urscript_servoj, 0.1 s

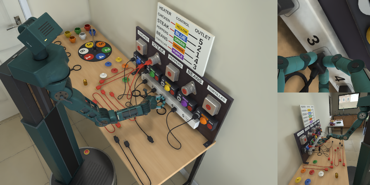R joints -40 23 72 50 -69 13, 462 484 85, 50 80 -35, 83 -32 46, 16, tips 0 -22 151, 6 3 150, -17 10 151. Torso joints 675. Base. Camera 704 -571 1308, -25 63 -73, 92 38 1
servoj([-0.7067, 0.4012, 1.2574, 0.8791, -1.2012, 0.2310])
rq_move(228)
set_thumb([0.000, -0.022, 0.151])
set_index([0.006, 0.003, 0.150])
set_middle([-0.017, 0.010, 0.151])
set_torso([0.675])
set_base([0.000, 0.000, 0.0000])

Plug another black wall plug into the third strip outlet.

servoj([-0.7056, 0.4017, 1.2565, 0.8804, -1.1997, 0.2281])
rq_move(250)
set_thumb([0.000, -0.023, 0.151])
set_index([0.007, 0.003, 0.150])
set_middle([-0.018, 0.010, 0.151])
set_base([0.000, 0.000, 0.0001])
